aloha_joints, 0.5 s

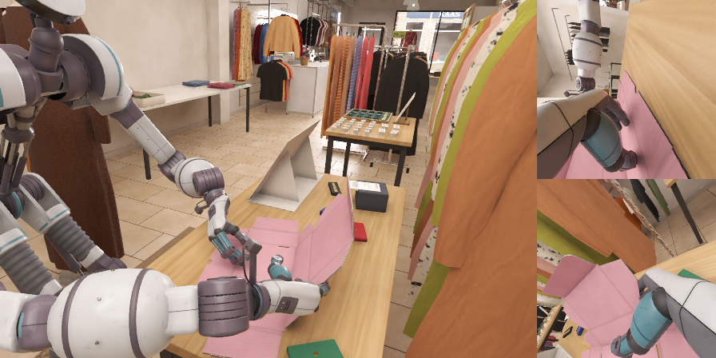R joints 65 37 -32 78 98 -49 40, 858 -166 107, -9 96 -25, 94 0 -34, 55, tips 22 7 153, 21 110 154, 8 54 93. L joints 47 31 -42 117 30 -43 -53, 683 -13 22, 78 -6 -62, -1 99 -10, 53, tips 19 -20 153, 29 -94 155, 6 -94 154. Torso joints 418. Base. Camera 918 -781 581, -20 90 -38, 97 24 4
[0.824, 0.541, -0.730, 2.037, 0.531, -0.746, -0.919, 0.45, 0.019, -0.020, 0.153, 0.029, -0.094, 0.155, 0.006, -0.094, 0.154, 1.139, 0.654, -0.566, 1.360, 1.718, -0.862, 0.695, 0.46, 0.022, 0.007, 0.153, 0.021, 0.110, 0.154, 0.008, 0.054, 0.093, 0.418, 0.000, 0.000, 0.000]

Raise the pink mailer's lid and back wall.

[0.821, 0.544, -0.737, 2.019, 0.552, -0.733, -0.923, 0.44, 0.035, -0.022, 0.154, 0.032, -0.094, 0.155, 0.006, -0.094, 0.154, 0.815, 0.710, -0.374, 1.673, 1.798, -0.638, 0.315, 0.45, 0.022, 0.007, 0.153, 0.021, 0.108, 0.155, 0.008, 0.054, 0.092, 0.418, 0.000, 0.000, 0.000]
